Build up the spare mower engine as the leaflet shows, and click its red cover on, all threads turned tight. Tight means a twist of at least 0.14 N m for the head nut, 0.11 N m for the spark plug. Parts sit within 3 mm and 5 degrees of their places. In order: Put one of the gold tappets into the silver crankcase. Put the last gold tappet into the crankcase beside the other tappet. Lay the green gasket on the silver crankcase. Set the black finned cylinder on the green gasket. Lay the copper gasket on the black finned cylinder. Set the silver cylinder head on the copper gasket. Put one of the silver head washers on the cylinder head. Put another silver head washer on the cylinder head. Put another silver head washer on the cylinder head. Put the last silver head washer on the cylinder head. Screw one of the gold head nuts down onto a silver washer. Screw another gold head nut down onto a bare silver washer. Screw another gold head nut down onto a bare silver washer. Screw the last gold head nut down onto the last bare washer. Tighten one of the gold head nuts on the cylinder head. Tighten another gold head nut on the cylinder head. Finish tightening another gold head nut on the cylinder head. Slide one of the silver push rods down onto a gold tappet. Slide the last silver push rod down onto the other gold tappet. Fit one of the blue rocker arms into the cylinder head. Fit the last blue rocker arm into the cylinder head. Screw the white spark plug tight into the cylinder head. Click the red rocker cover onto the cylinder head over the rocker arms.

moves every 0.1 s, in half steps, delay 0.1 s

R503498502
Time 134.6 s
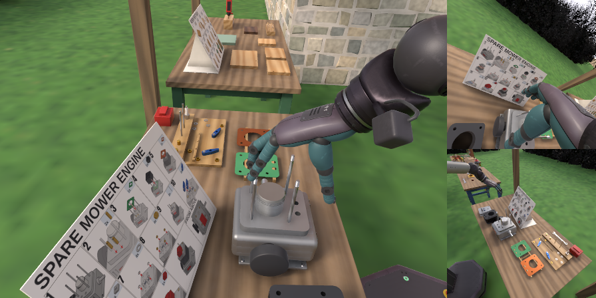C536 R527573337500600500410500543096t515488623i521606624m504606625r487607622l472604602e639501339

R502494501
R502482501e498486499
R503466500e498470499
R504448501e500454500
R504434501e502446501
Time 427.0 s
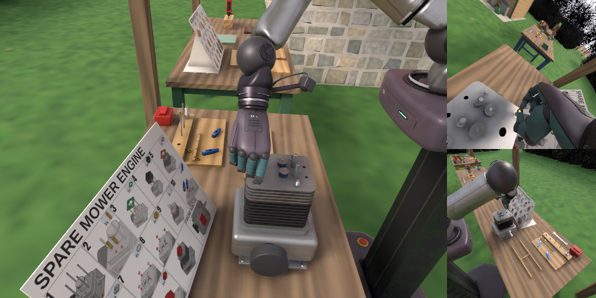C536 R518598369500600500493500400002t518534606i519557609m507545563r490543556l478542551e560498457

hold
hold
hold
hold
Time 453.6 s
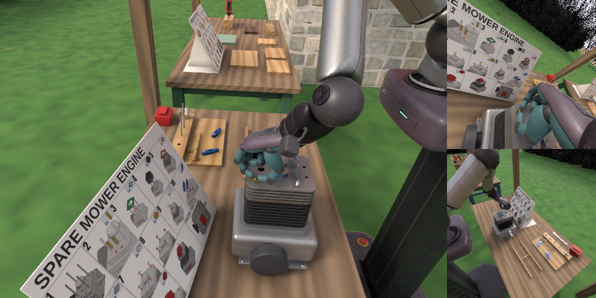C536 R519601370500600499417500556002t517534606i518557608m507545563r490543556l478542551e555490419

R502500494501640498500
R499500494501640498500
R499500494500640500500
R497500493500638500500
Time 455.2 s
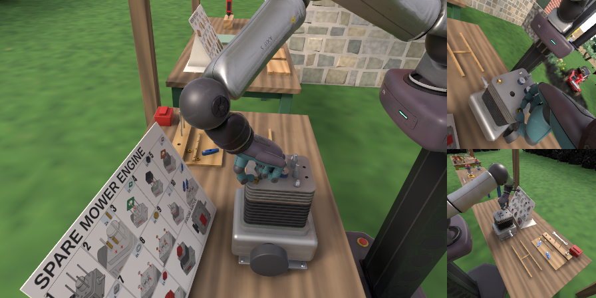C536 R520601369501600501593499538001t517535606i518558609m507545563r490543556l478542551e545511415

R498500503499364502500t500496500i500503500
R500500503499360502500i500504500
R500498503499358502500t500498500i500502500
R503498502502358501500i500502500m500500502r500499501l500499501
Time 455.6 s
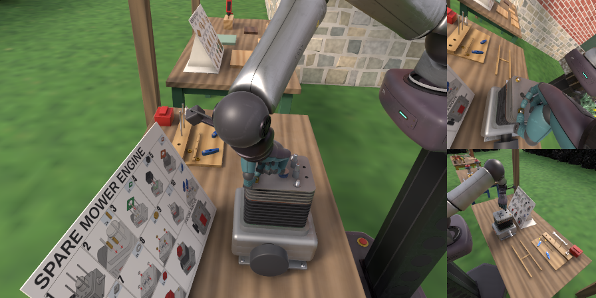C536 R519601369500600500544500590006t517532606i518561609m507545563r490543556l478542551e547506410

R503498502502358501500i500501499m500499506r500499504l500500503
R502498504502360501500l500499504
R500498503500360500500m500500506r500499507l501497504
R500498503500360500500m500500506l501498505
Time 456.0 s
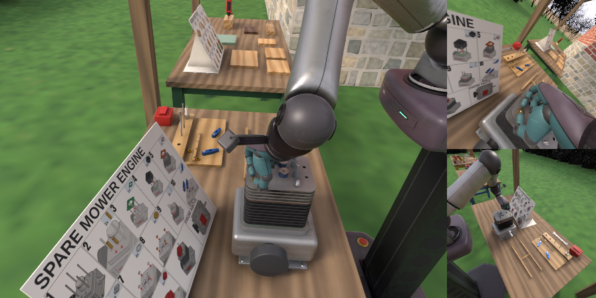C536 R519601370500600500468500595006t517532606i518562608m507544568r490542559l478541553e551497412

R500498503500360500500r500499505l500500503
R503498502500360500500r500500502l500500503
R503498502499360502500r500500501e535462596
R502498504499360502500
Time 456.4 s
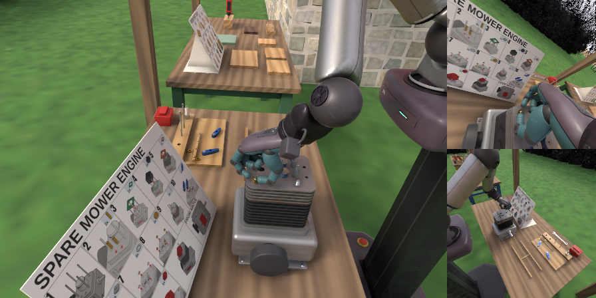C536 R518601370501600500411500545006t517532606i518563608m507544574r490540565l478540558e557488422

R500498503499360502500
R500498503499360502500e535482583
R500498503500360500500
R499498502497362500500
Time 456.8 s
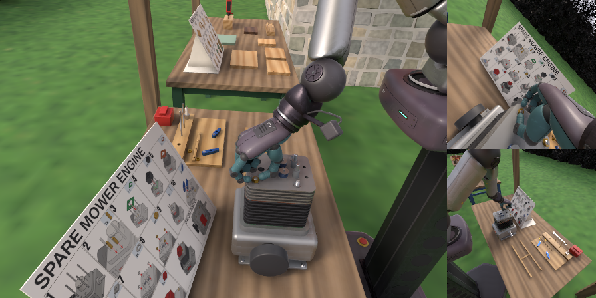C536 R518601370500600501405501469006t517532606i518563608m507544574r490541565l478539559e562484437

R496494499497364500500
R497494498497364500500
R497494500497368500500r500500501
R500496507498400499500
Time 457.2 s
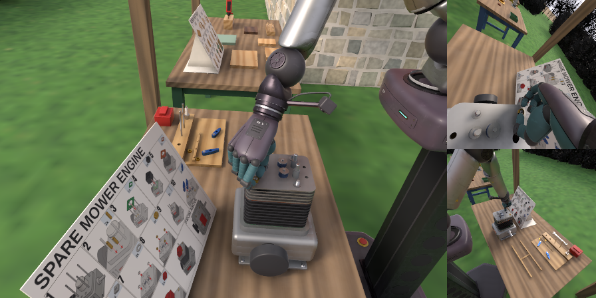C536 R518601369500600500453500412007t518531607i518563608m507544574r490541565l478539559e566479432

R499498509501442498500
R498498506501476498500
R500498503
hold
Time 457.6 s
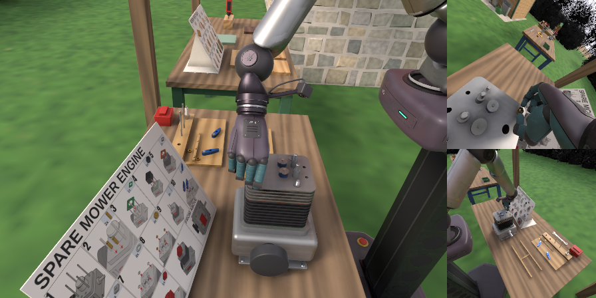C536 R518601370500600500495500400006t517531606i518563608m507544574r490541566l478539559e563481428

hold
Rt500505500i500495500
hold
Ri500495500
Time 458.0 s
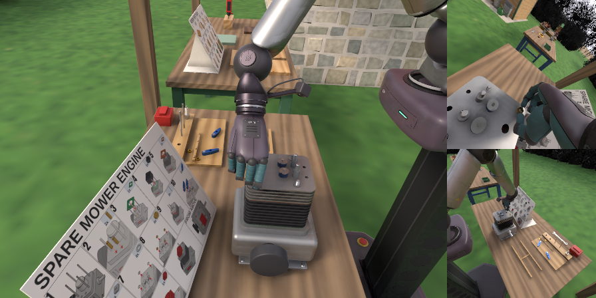C536 R518601370500600500496500400003t517534606i518560608m507544574r490541566l478539559e563482428

Ri500500499
Rt501500499i501497498r500500499
Rt501501498i501496498m500500498r500500497l501500498
R502500501500510500500i501495498m500500497
R503498502500532500500t500503498i501495498r500500497l501500497e512488501
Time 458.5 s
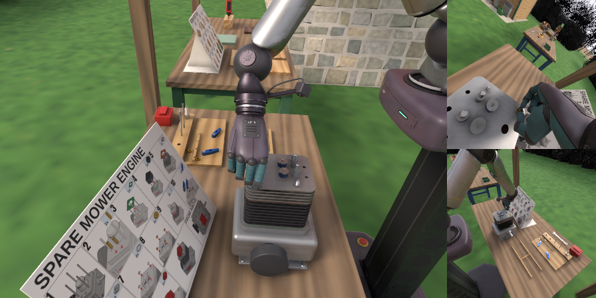C536 R518601369500600500495500400001t518535606i519559608m507544573r490541565l479539558e563482428

R503498502499554502500t500504498i501495498m500500497r500500497
R502498504499570502500t500505498i501494498m500500497r500500497l500501498
R503498502499582502500t500506497m500500497l500501498
R503500502500598500500t501507497i501493497m500500497r500501498l500501498
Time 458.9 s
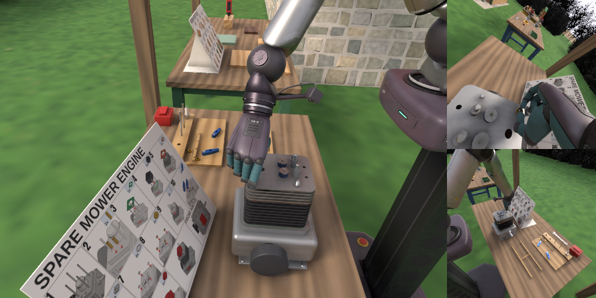C536 R518601369500600500468500405002t518534606i519558608m507544569r490540561l479540555e565479429

R505500503501612498500t501509496i501493496m500500497r500501498l500501498e494524571
R505500503501626498500i501492496r500501498l500501498e480538557
R505500503500634500500t500510495m500501498r500501498l500501498
R506500502499638502500
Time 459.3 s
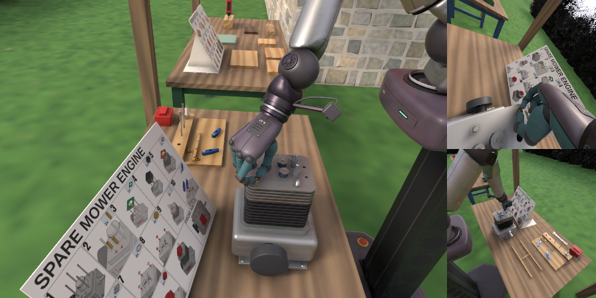C536 R518601370501600500419501442002t518534606i518558608m507544566r490541559l478541553e565481438

R506500502499640502500i502491495m500501498r499501498l500501499
R506500499500640503500
R504500498502640501500e460534401
R505500496502640501500
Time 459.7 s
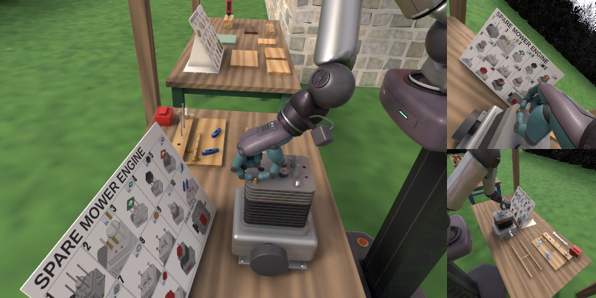C536 R519601370500600499401500515002t518534606i519557608m507545564r490542557l478542552e560485432

R505500496500640500500
R503500495501640498500
R503500495501640498500
R501500496501640498500
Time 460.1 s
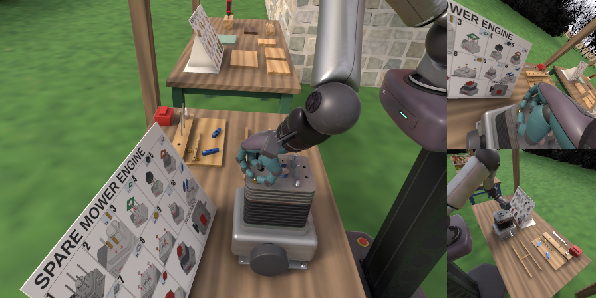C536 R519601370500600499439500580002t517534606i519557608m507545563r490542557l478542552e554492418

R501500496500640500500
R501500496500640500500
R499500494500640500500
R499500494500640500500
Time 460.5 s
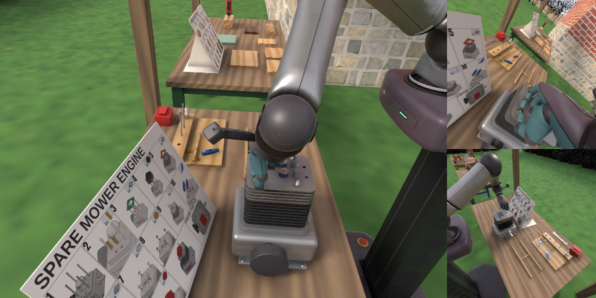C536 R520601370500600500512500599002t517534606i519558608m507545563r490542557l478542552e550501410

R498500496500640500500e473558518
R495500497500640500500
R495500497500628500500e480544549
R497500498500590500500
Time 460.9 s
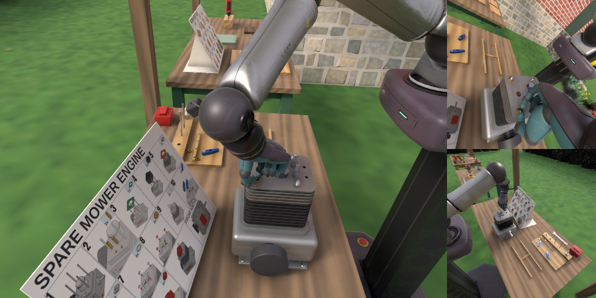C536 R520601369500600500577500563002t517534606i519558608m507545563r490542557l478542552e546509412

R496500499499550502500
R496500499499520502500t502510495m500500499r500501499l500500499
hold
hold
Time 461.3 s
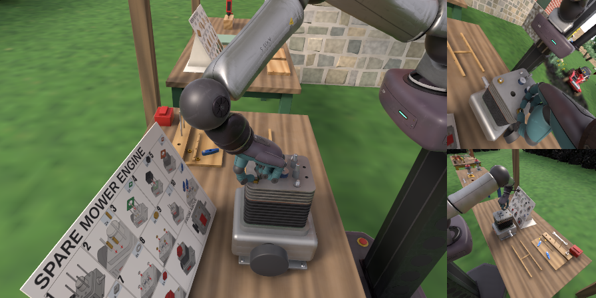C536 R519601369501600501593499538002t517535606i519558608m507545563r490543556l478542551e544512417

R499500502499458502500t502508496i501491496
R499500502499414502500t501504498i500496498
R500500503499378502500t500499500i500501500
R500500503499364502500t499497500i500503500
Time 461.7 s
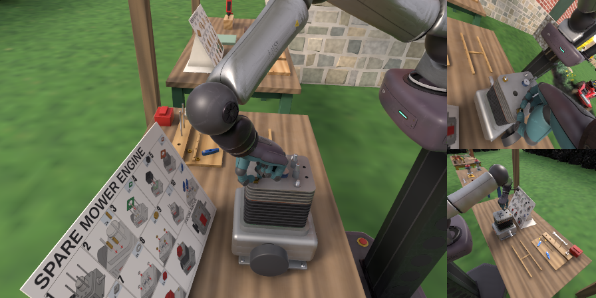C536 R519601369500600500580500560002t518535606i518558608m507545563r490543556l478542551e544512415

R500500503500360500500t499496501
R500498503502358501500t500498500i500502500
R500498503502358501500
R500498503502360501500i500501500m500499504r500498502l501499502
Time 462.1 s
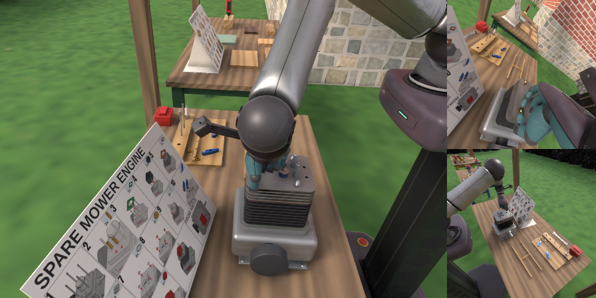C536 R519601369500600500516500599006t517532607i519561608m507545563r490543556l478542551e547506411

R502498504500360500500m500499506r500499503l500499503
R502498504500360500500r500498507l500499503
R502498504500360500500i499500499m499500506l501498505
R500498503499360502500m499500506r500500504l501499503
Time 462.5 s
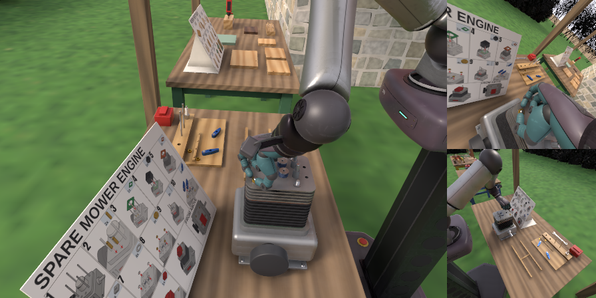C536 R519602370500600500442500581006t518532606i519562608m507544568r490541561l478541554e551497416

R500498503499360502500r500500502l500500503
R502498504499360502500m500500502r500500502l500500502e537462597
R502498504500360500500
R502498504500360500500
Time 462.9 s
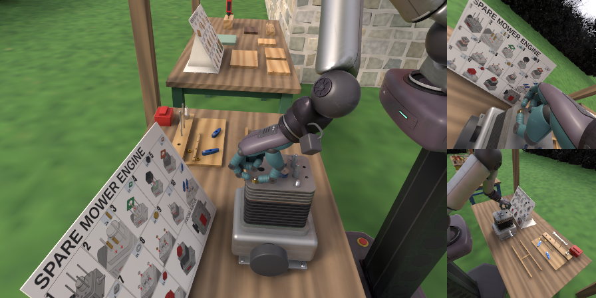C536 R518602370500600500402500517006t518532606i518562608m506544573r490541565l478540558e557488428

R502498501500362500500r500499501l501500501e537482582
R500498503499364502500
R499498502497368500500
R496496499496372502500m500500501l500499501
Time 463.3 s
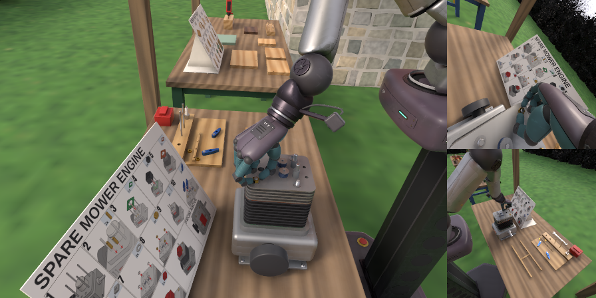C536 R519602370501600501417502444006t518532606i518562608m506544573r490540566l479540559e563485441

R495492497494372501500
R494490498497370500500
R499494504498392499500
R500496507501432498500
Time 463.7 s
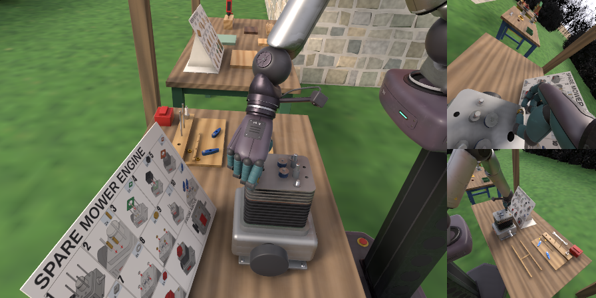C536 R518601369499600500474499403006t518531607i518562608m506543574r490540566l478539560e566479428

hold
hold
hold
hold
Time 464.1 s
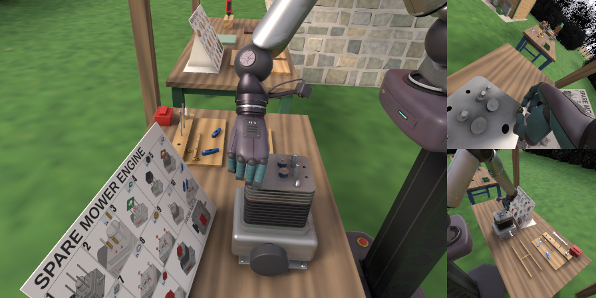C536 R518601370500600500495500400006t518532606i518562608m506543574r490540566l478539560e563481425

Rt500505500i501495500
hold
hold
Rt500498500i500499500
Rt500501498i500496498m500500499r500500499l501501499
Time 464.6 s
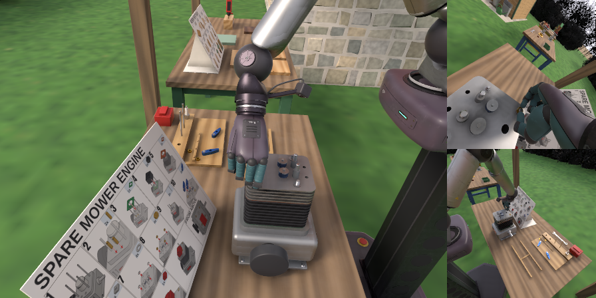C536 R518601369500600500495500400002t518535606i518560608m506543574r490540566l478539560e563481425

Rt500502497m500500497r500500497l501500497
R503500502500504500500t500502499l501500497
R502498504500524500500t501504499i501495498m500500497r500500497
R502498504500548500500m500500497r500501498l500501498
R502498504500566500500t501505498i501494497m500500497r500501498
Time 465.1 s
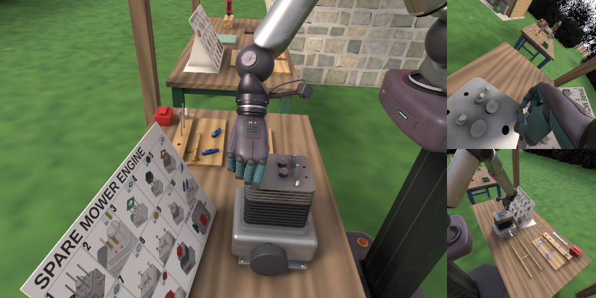C536 R518601369500600500492500400002t517534606i518559608m506544571r490540563l479539557e564480425

R503500502499576502500t500506497i501493497m500500497r500501498l500501498
R503500502499588502500t500507497m500500497r500501497l500501498
R505502503500600500500t500508496i501492496l500501498e493528590
R507502505501614498500t501509496m500501498r500501498l500501498e481540582
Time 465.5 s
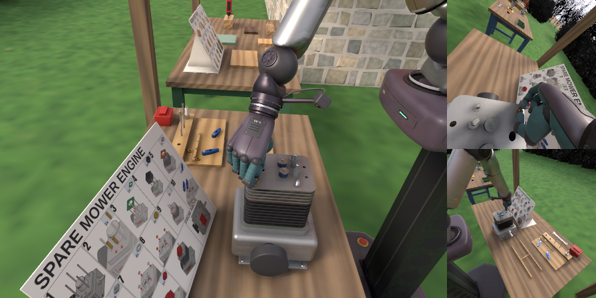C536 R518601370500600500448499415002t518534606i518558608m506544567r490541560l478541554e566478430

R505500503500626500500
R506500502499634502500t501510495i502491495m500501498r500501498l500500498
R504500501499638502500
R506500499499640502500
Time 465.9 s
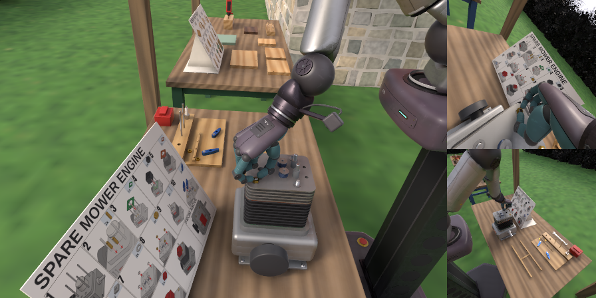C536 R518601370501600500406501467002t518534606i518558608m506545565r490542558l478541552e563484440

R504500498502640501500m500500499r500501498l500501499e460530404
R504500498502640501500
R502500497502640501500
R502500497502640501500
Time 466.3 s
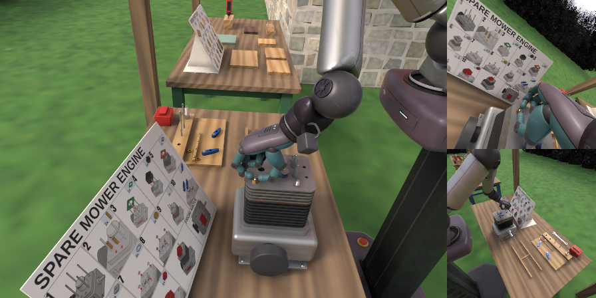C536 R519601370500600499409500542002t518534606i519558608m506545563r490543556l478542551e557488427

R502500497500640500500
R502500497500640500500
R501500496500640500500
R499500494501640498500
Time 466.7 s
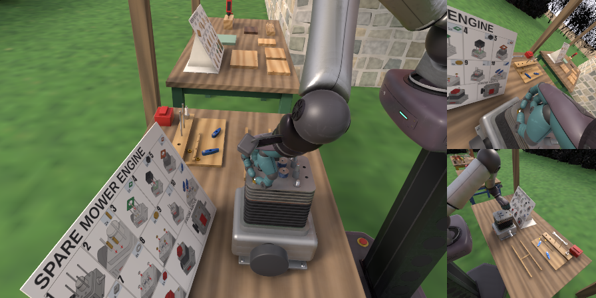C536 R519601370500600499455500590002t517534606i519558608m506545563r490543556l478542551e552495414

R499500494501640498500
R498500496500642500500
R498500496500642500500
R495500497499640502500e473558535
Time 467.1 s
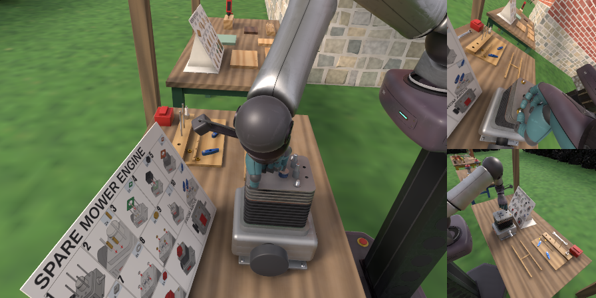C536 R520601369500600500540500592002t517534606i519558608m506545563r490543556l478542551e548505409

R494500498500638500500
R494500498500610500500
R496500499500570500500
hold
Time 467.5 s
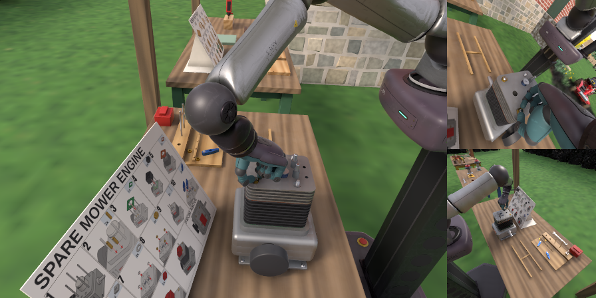C536 R519601369501600501589499545001t517535606i519559608m506545563r490543556l478542551e544512415

hold
hold
hold
R499500502499456502500t502506497i501494497
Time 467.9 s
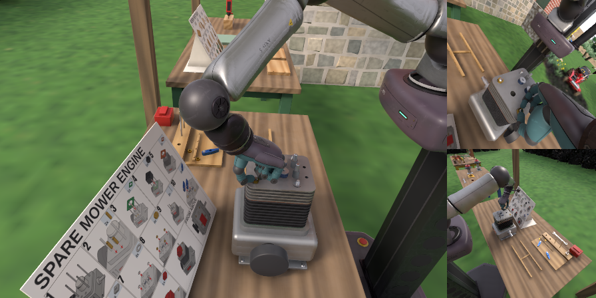C536 R519601369501600501593499537001t517535606i519559608m506545563r490543556l478542551e544513417

R498500503499410502500t500501499i500498499
R499500504499372502500t500498500i500502500
R499500504499358502500t499497501i500503500
R500500503500352500500t499497500
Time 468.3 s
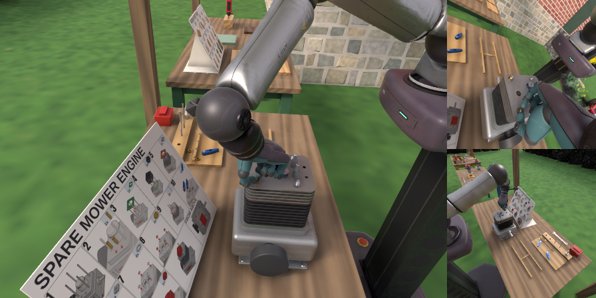C536 R519602369500600500566500575003t517534606i519560608m506545563r490543556l478542551e545511413

R500498503502352501500t500499500i500502500m500500501r500499501l500500501
R502498504502352501500i499501500m500499505r500498504l501498504
R502498504502352501500m500500506l501497504
R502498504500352500500m500500506r500499507l500499503
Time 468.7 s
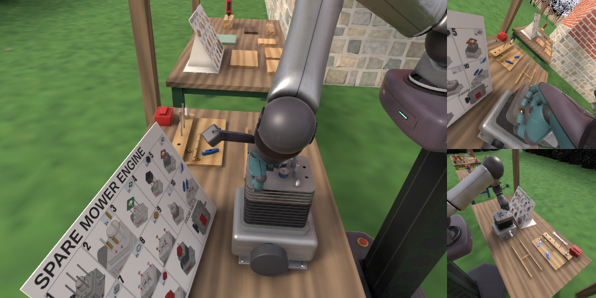C536 R519602370500600500490500600005t517532606i518562608m506544566r490541558l478541553e548503412

R503498502500352500500t500499500m500500506r500499505l500500502
R502496504500352500500m500499504r500499504l500500502
R502498504500352500500m500500502r500500502
R500498503500352500500m500500501l500500502e537458600
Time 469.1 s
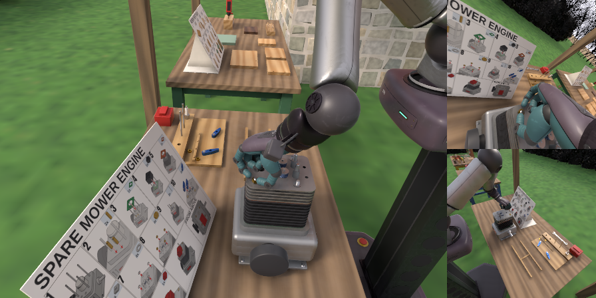C536 R518602370500600500421500561006t517532606i518562608m506544573r490540564l478540556e553494420

R502498501499352502500t500500501
R502498501499352502500l500500502
R502498504499360502500e539480594
R502498504499398502500t500501500
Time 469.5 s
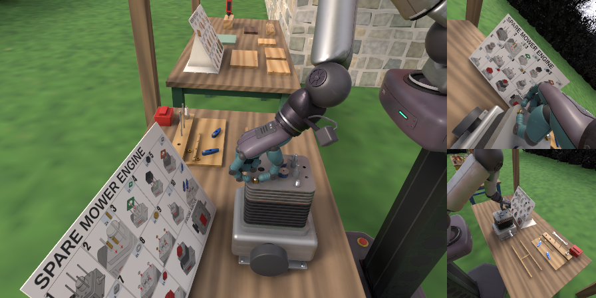C536 R518602370500600501401500483006t517531607i518562608m506544573r490541565l478540558e559487435

R501496506497442500500l501499501
Rr500500501
R499498502m500500501
hold
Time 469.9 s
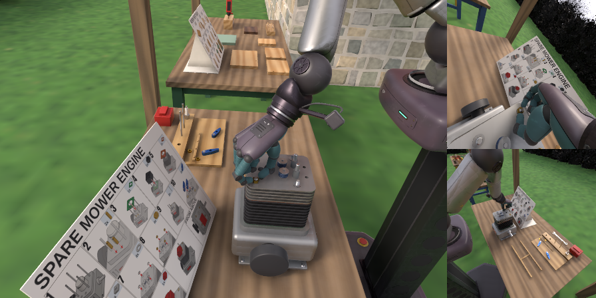C536 R518602370500600500413500450006t518532607i518562608m506544573r490540565l479539559e563485443

hold
Rt500505500i501495500
R503498500
Ri501495500
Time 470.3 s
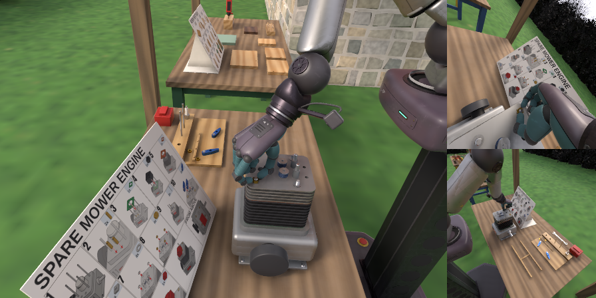C536 R518602370500600500413500450003t517534607i518560608m506543574r490540566l479539559e563485443

R503498500500506500500t500498499i500495500
R503500500500530500500t501502497i501496497m500500499r500500499
R504500501500558500500m500500498l500501499e482514477
R506500502500578500500t501505498i501496497r500500498l500501498
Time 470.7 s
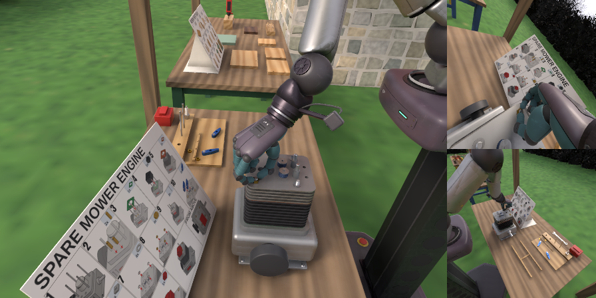C536 R518602370500600500410500457002t517533606i519557608m506544574r490540565l479539559e563485442

R504498501500586500500t501505498i500495497m500500498r500500498
R504498501502588501500t501506498i500493497m500500498r500500498l500500498
R504500501502588501500m500500498e472518436
R504500501502588501500t503507496i502492496m500500498r500501498
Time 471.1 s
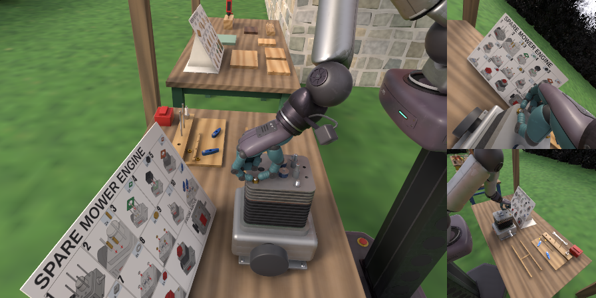C536 R519601370500600499400500502002t515534607i518558608m507544571r490540563l479540557e559487436

R506500499500588500500
R506500499500586500500t504509496i502492496l500500499
R504500498500586500500
R504500498501586498500t503510495i501491495m500500499
